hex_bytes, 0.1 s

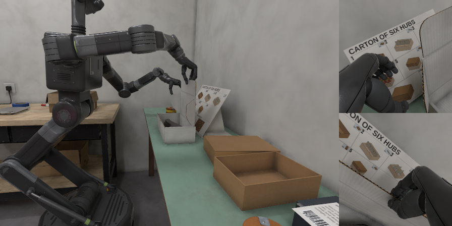R 108 45 1029, 0 100 0, 98 0 19, 0, tips 15 38 124, 21 49 125, 5 50 124, -12 50 122, -28 50 109. L 63 135 1258, 23 89 -39, -96 28 6, 61, tips 15 -9 124, 21 -85 125, 4 -85 125, -13 -85 122, -27 -87 109. Base. Camera 343, 1 21 98, 100 -2 0

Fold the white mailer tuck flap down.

7FD7FC8017DA801808FFF8008008008008008008008008008008008008008008008008008008008008005E6800800800800800800800800800800800800800800800800800800
